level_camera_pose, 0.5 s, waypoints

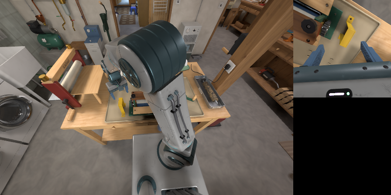R -173 513 399, 0 100 1, -81 0 -59, 86. Base. Camera 742, 0 81 59, 100 0 0
R457628350500600501419500441086 B500500500

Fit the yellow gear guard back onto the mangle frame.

R454636350499600500498500400086
